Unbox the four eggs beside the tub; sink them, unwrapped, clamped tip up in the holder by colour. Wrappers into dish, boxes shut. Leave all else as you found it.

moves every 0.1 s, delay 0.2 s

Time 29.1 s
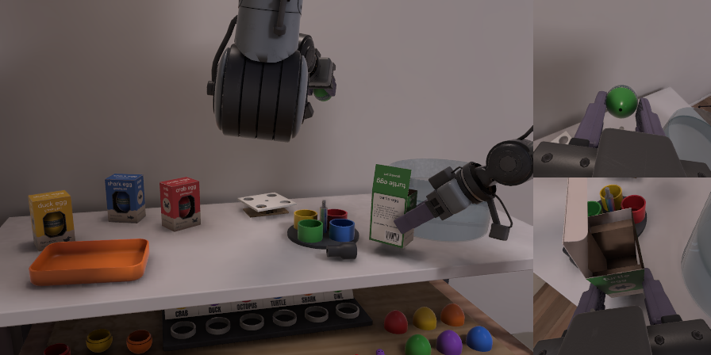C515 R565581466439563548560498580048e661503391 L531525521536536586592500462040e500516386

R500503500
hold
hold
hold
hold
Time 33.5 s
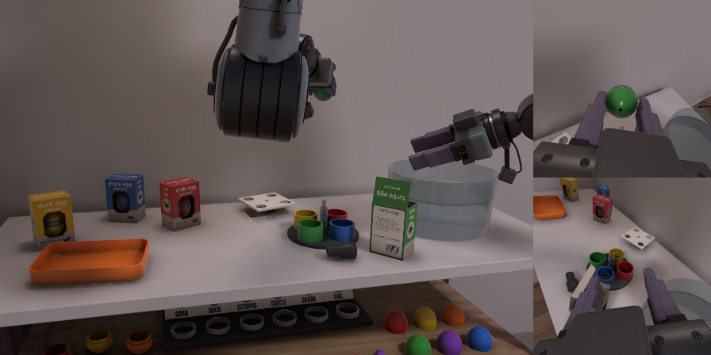C515 R568550480416535540528465589054e683495407 L531525522535536586592500462040e500516386

R474474548521497503500
R473475547520498502500
R472477547519498501500
R471479545517498501500
R473481541515498500500 L500500500
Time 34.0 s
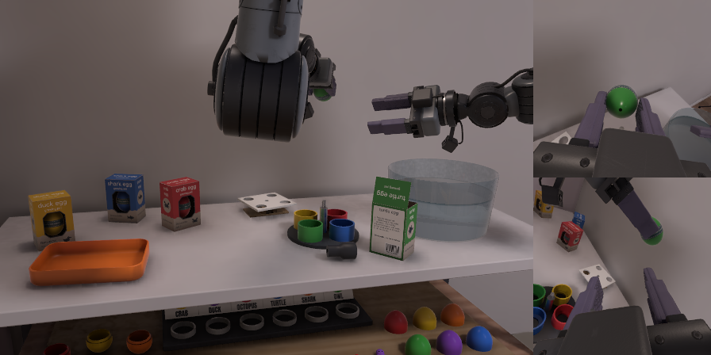C515 R553536506411514544525434571054e671506424 L531525522535536586592500462040e500516386

R479486530511499500500
R486491519507500500500
R493496509504500500500
hold
hold
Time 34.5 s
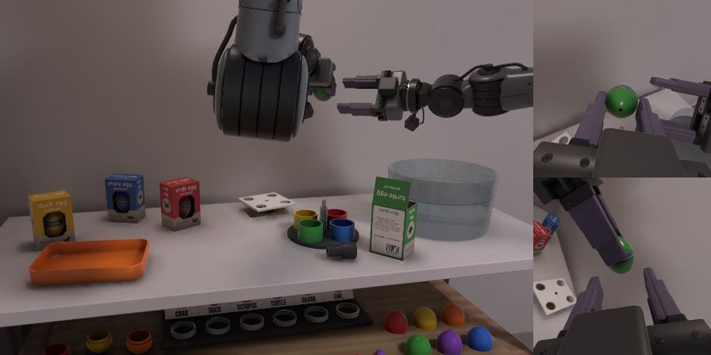C515 R542528522410504544524421556054e659510441 L531525522535536586592500462040e500516386

hold
hold
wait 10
R499500500
R493501503501500499500
R487501506503500498500
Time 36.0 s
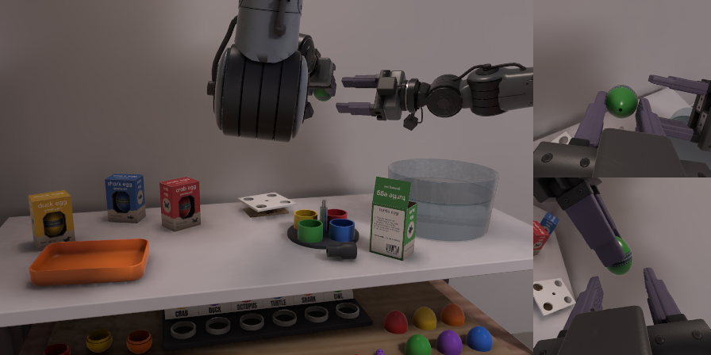C515 R541528523410503544524420555054e658511441 L531525522536536586592500462040e500516386

R483501507503499499500
R483501507502499499500
R485501507
R487500506
R492500504
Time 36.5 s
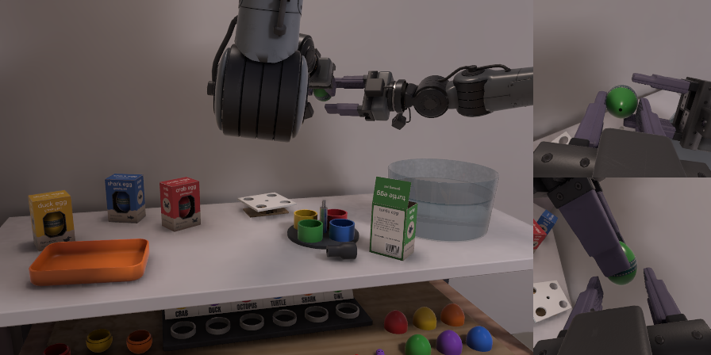C515 R536528526410503543522418552054e653511445 L531525522535536586592500462040e500516386

hold
hold
R500500499500500500460
R500500500500500500460
R500500500500500500460
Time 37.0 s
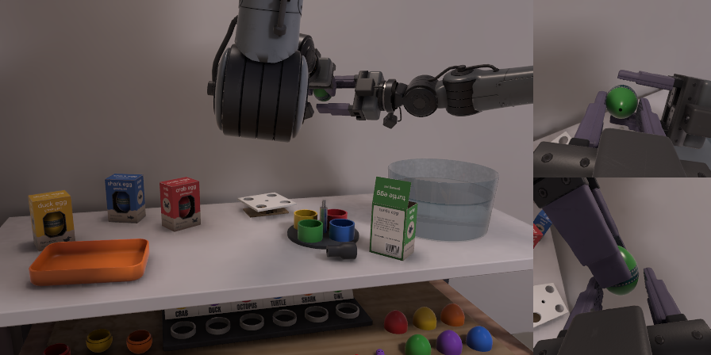C515 R531529528410503543522417552054e649512447 L531525522536536586592500462040e500516386

hold
R500500500500500500460
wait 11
L500500500500500500509
hold
hold
hold
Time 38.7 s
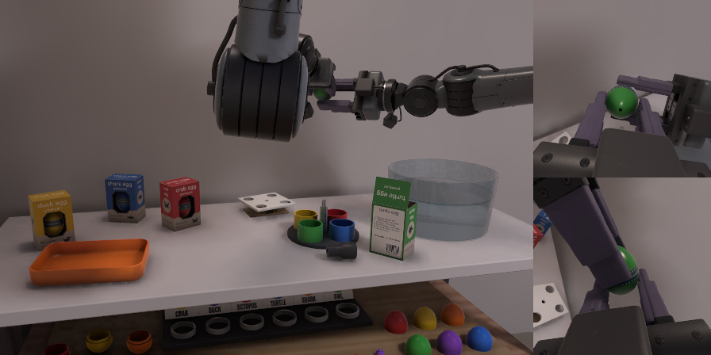C515 R531529528410503543522417552039e649512447 L531525522536536586592500462040e500516386

L500500501498500500500
L501501502495501501500
L502501503492503502500
L502502504489504504500
L501502504487504504500
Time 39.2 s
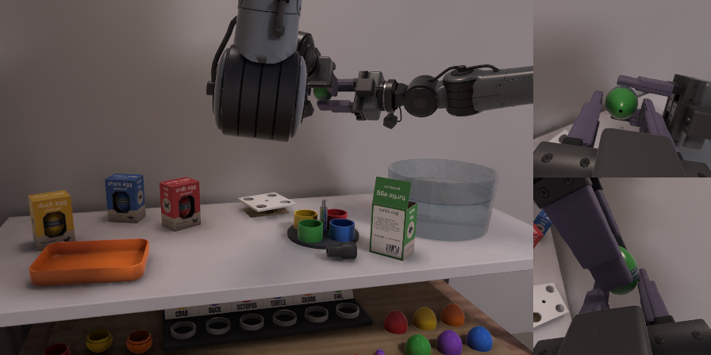C515 R531529528410503543522417552039e649512447 L531525522536538585592500462049e499516388

L501502503489503503500
L500501502493502502500
L500501500496501501500
hold
hold
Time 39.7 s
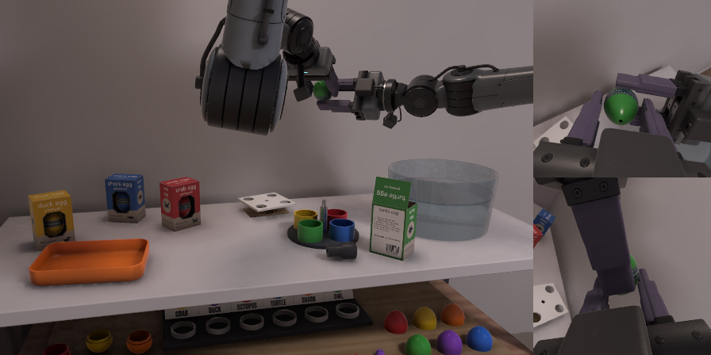C515 R531528528410503543522417552039e649512447 L532526524538555574590497457049e495516401

L500500500500500500460
L500500500500500500460
L500500500500500500460
L500500500500500500460
L500500500500500500490
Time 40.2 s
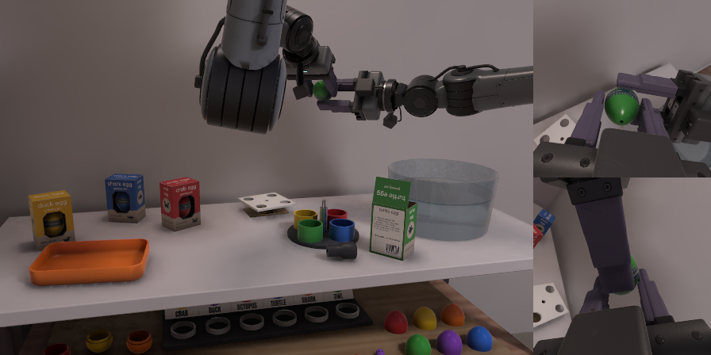C515 R531529528410503543522417552039e649512447 L532526524538557573590497456045e494516402

L500500500500500500490
L500500500500500500490
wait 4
L497496495
L494491489
R502501502500501500500 L492488485
L492489484
L486490483501500501500e494499485
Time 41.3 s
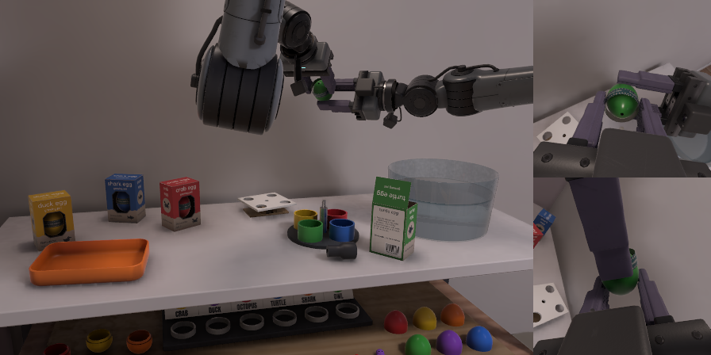C515 R531529528410503543522417552039e649512447 L531524521538557573590497456042e493516400

L479495482503499502500e493498477
L467509484505496505500e495496464
L454523487506492508500e500494454
R500500499 L448530487505489512500e508493453
L445532485502486516500e513493459
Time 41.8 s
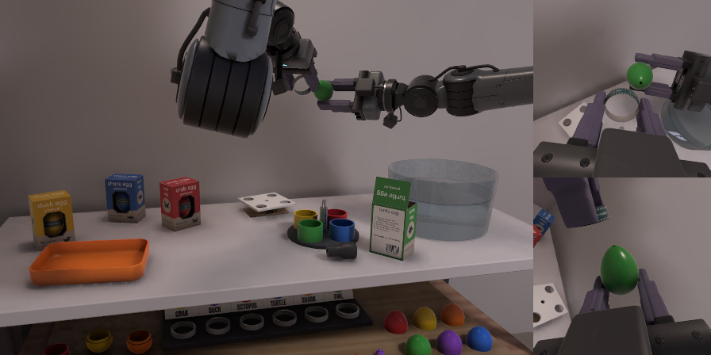C515 R531528528410503544522417552039e649512447 L520522512534556576591502459042e490514389

L445532482497484517500e514494468
L444532479491482516500
L444532476485481513500
L446531473480481510500
L449529471477482506500
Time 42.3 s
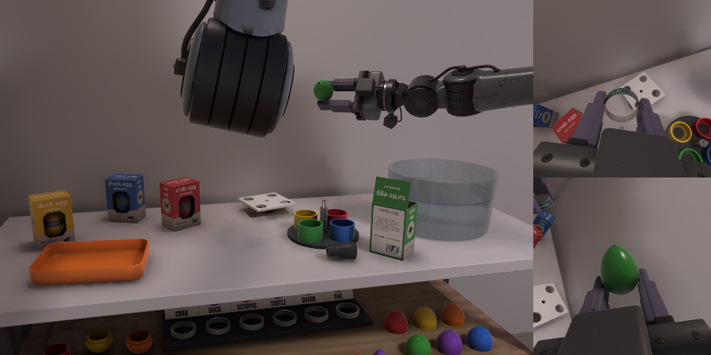C515 R531528528410503544522417552039e649512447 L488540502494563577595529484042e495511370

L452528470475483503500e492503515
L452527469474484500500
L453526469474485498500
L453526468475487495500
L453525467477490493500
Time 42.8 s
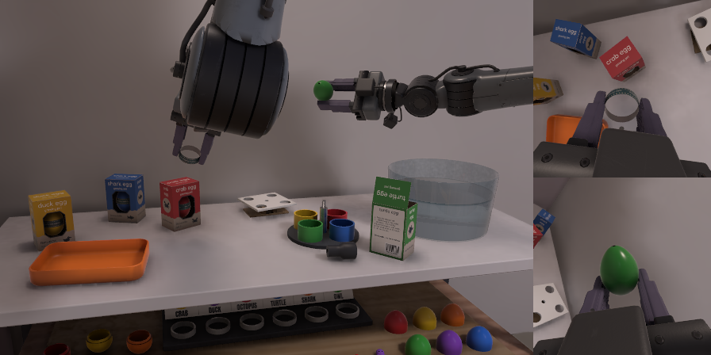C515 R531528528410503544522417552039e649512447 L461556485470588537595532500042e493512374

L456526467481492491500
L456526468485494490500
L457527470490497488500
L459528472494498488500
L462531474498498490500
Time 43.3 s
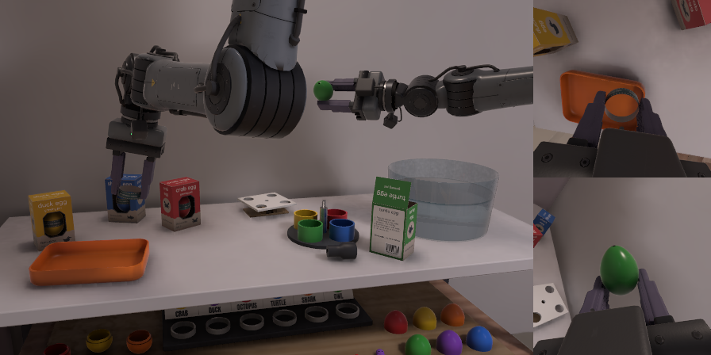C515 R531528528410503544522417552039e649512447 L436570467483598500598517505042e498516392

L465532478502498492500
L475526484503498494500
L485518491502499496500
L493509496
L497502499
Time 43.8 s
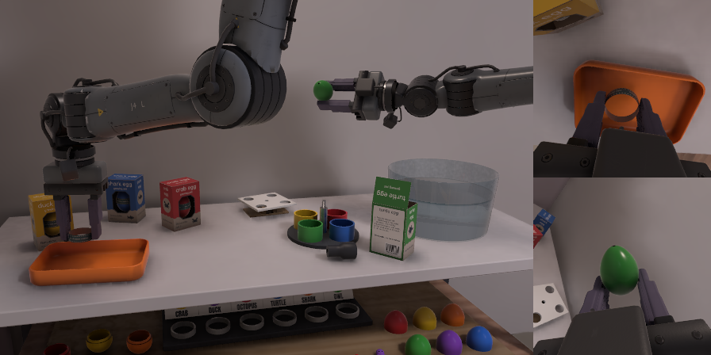C515 R531528528410503544522417552039e649512447 L418585456500600499600500509042e493515406

hold
hold
L499509501500498500500
L497519501500497500500
L497520501500498500500
L498516501501498500510
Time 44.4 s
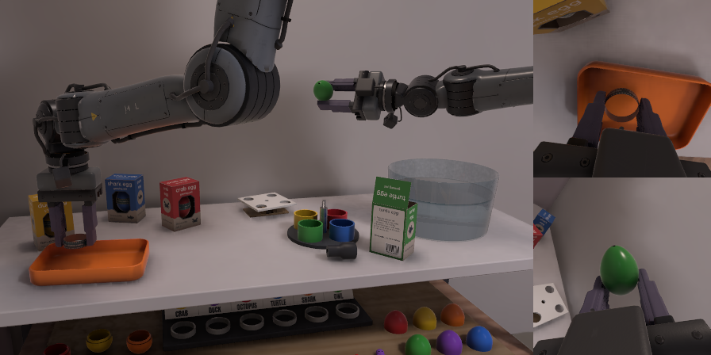C515 R531528528410503544522417552039e649512447 L417588455500600500600500510042e490515407

L500510501501499500507
hold
hold
hold
L500500500
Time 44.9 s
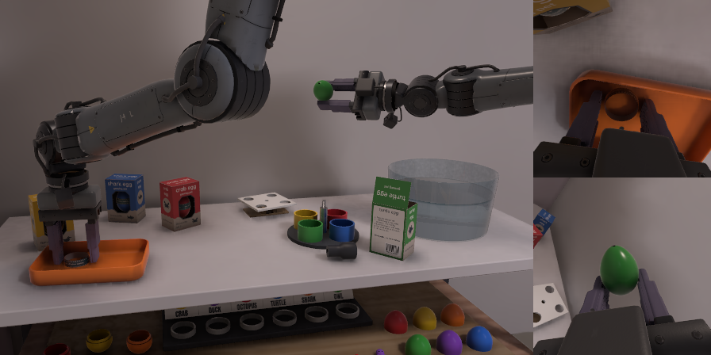C515 R531528528410503544522417552039e649512447 L416596456500600500599499512049e488514408

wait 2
L500490500
L502480501499500501503
L510469506497500502500
L519461512496500504500
L529461518496501506500
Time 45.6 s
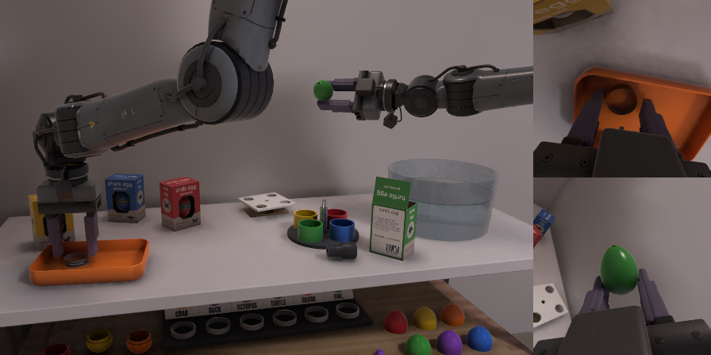C515 R531528528410503544522417552039e649512447 L416591456500600500599500512049e489514407

L537465522497501508503
L541470526499500510503
L543473528502501511503
L543474529507502511500
L544475529511502510500
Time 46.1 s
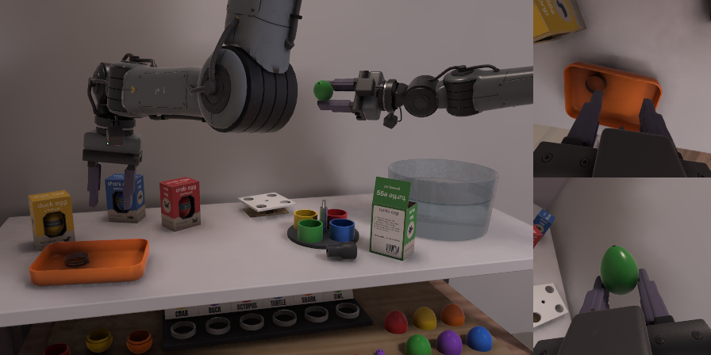C515 R531528528410503544522417552039e649512447 L430573464488599495599512511049e495516397

L546476531515504509500
L546477532519506507500
L546477532523509504500
L547477533525512502500
L546477531525515500500e495494481
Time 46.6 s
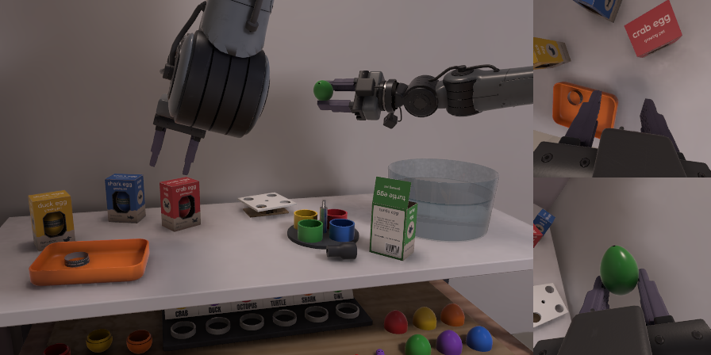C515 R531528528410503544522417552039e649512447 L457558483468593518595530511052e487513383

L544476530525517498500e509498482
L546476528524518496500
L548475527523518494500
L550472526520519491500e507501497
L552470524516520489500
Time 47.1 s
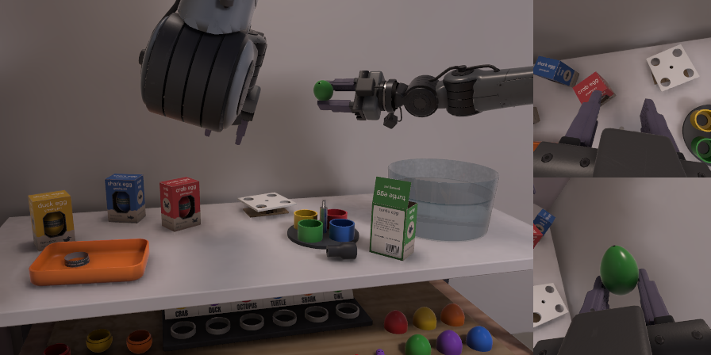C515 R531528528410503544522417552039e649512447 L482545499481574564596527497052e486510373

L553469520510520487500
L554468516505519485500
L551469513500516487500
L546473511496512490500
L535480509495508494500
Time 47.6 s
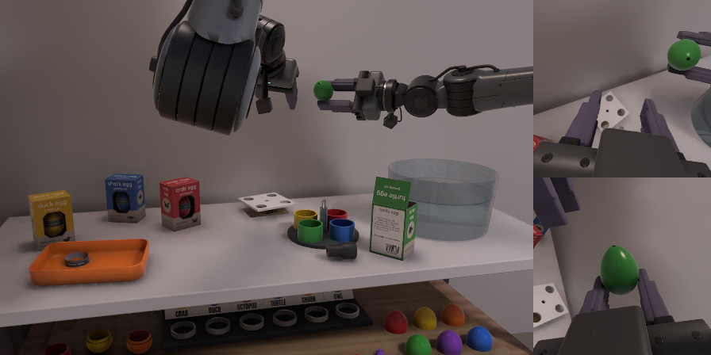C515 R531528528410503544522417552039e649512447 L508530510517556581595512472052e486512380

L523487506496505497500
L511494502
hold
hold
hold
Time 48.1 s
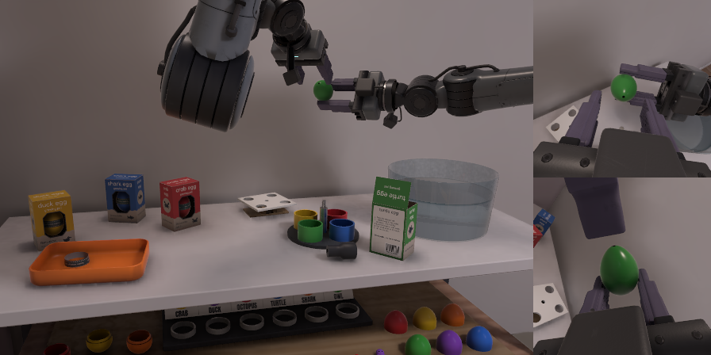C515 R531528528410503544522417552039e649512447 L527518514537557573590497457052e485513396

L503504506
L506508511499501500500
L508510514
L508510515500500500497
L507510513
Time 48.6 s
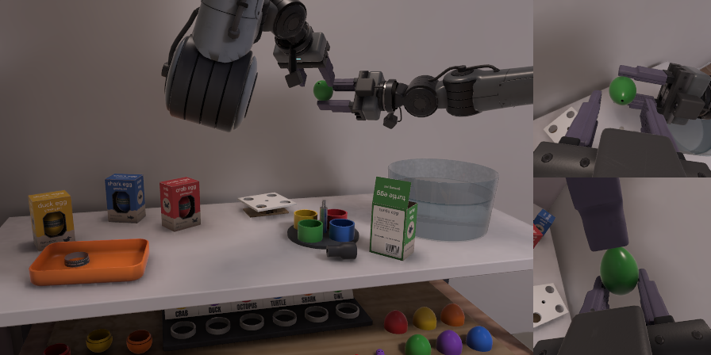C515 R531528528410503544522417552039e649512447 L528520517538557573590497456052e486514398

L506508510
L503505506
L501502501500500500497
L500500499
L499500500500500500497
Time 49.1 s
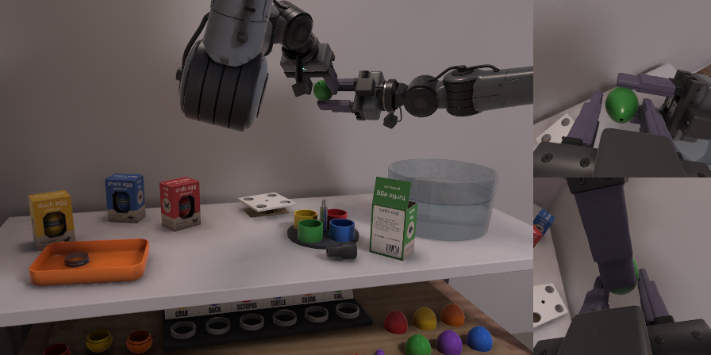C515 R531528528410503544522417552039e649512447 L532525523538557573590497456049e489515402

hold
L500500500500500500497
hold
L500500500500500500497
hold
